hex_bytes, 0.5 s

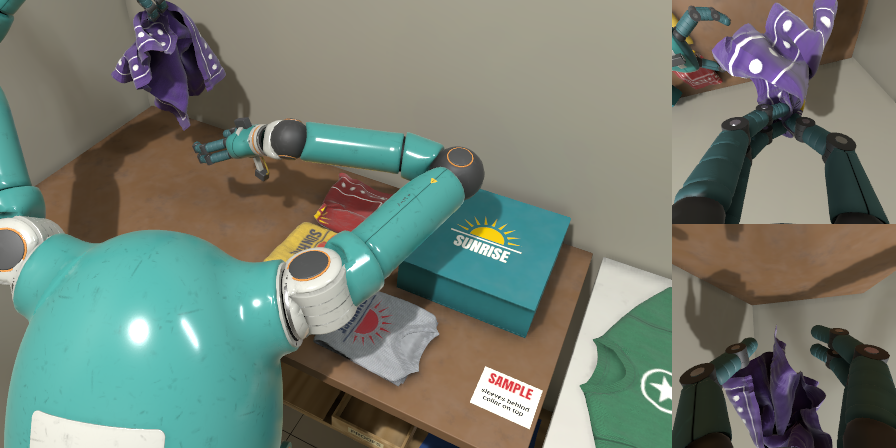R -248 724 1037, -71 42 56, -62 -1 -78, 59, tips 0 -39 145, 12 38 147, -12 38 146. L -338 471 1099, 23 88 41, -73 -12 67, 0, tips 0 10 146, 12 -3 147, -12 -3 147. Base. Camera 897, 0 68 74, 100 0 0

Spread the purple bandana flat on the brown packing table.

78C7A78AA7A87687E1AB2800871800800797801800797801800800800800800800FFF800800800800800800800800800800800800
